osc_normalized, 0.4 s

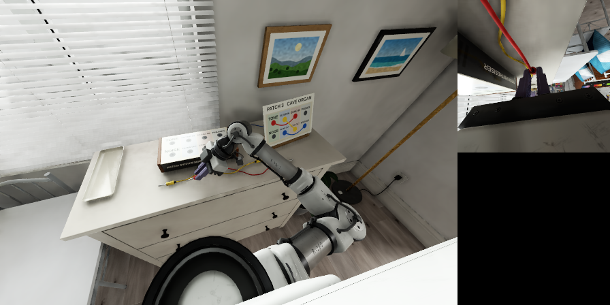R 587 4 48, 0 66 -75, -100 -6 -5, 13. Base. Head -15 47. Camera 247 -20 506, 66 -17 -73, -25 -97 0

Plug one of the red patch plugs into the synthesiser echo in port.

[0.278, -0.059, 0.280, -0.445, -0.052, -0.112, 1.00, 0.000, 0.000, 0.000, 0.000, 0.000]
